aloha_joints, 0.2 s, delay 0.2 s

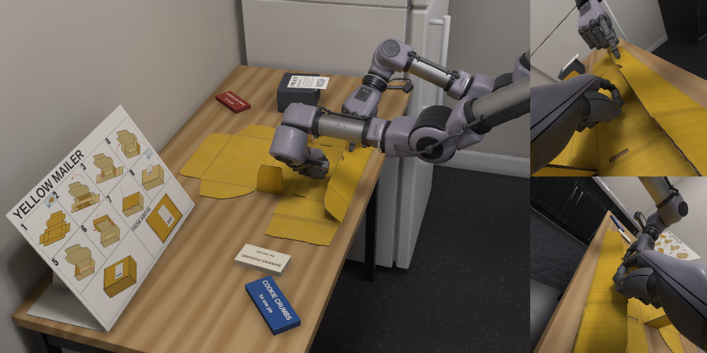R joints 18 -3 93 43 -90 -72, 532 -110 893, 17 18 -97, 19 96 21, 0, tips 33 78 95, 26 104 123, 5 40 64, -11 37 59, -27 36 55. L joints 44 -8 46 36 -86 -86, 597 64 855, 0 -9 -100, 1 100 -9, 0, tips 32 -78 95, 26 -110 122, 5 -41 64, -11 -37 59, -27 -36 55. Torso joints 592. Base. Camera 167 1328 1809, 33 -75 -57, -93 -36 -7
[0.770, -0.146, 0.796, 0.624, -1.508, -1.501, 0.00, 0.032, -0.078, 0.095, 0.026, -0.110, 0.122, 0.005, -0.041, 0.064, -0.011, -0.037, 0.059, -0.027, -0.036, 0.055, 0.321, -0.050, 1.625, 0.756, -1.577, -1.248, 0.00, 0.033, 0.078, 0.095, 0.026, 0.104, 0.123, 0.005, 0.040, 0.064, -0.011, 0.037, 0.059, -0.027, 0.036, 0.055, 0.592, 0.000, 0.000, 0.000]

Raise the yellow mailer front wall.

[0.752, -0.158, 0.803, 0.563, -1.494, -1.494, 0.00, 0.033, -0.078, 0.095, 0.025, -0.090, 0.127, 0.005, -0.041, 0.064, -0.011, -0.037, 0.059, -0.027, -0.036, 0.055, 0.070, -0.039, 1.878, 0.812, -1.325, -1.282, 0.00, 0.034, 0.079, 0.094, 0.026, 0.099, 0.124, 0.005, 0.041, 0.064, -0.011, 0.038, 0.059, -0.027, 0.036, 0.055, 0.591, 0.000, 0.000, 0.000]
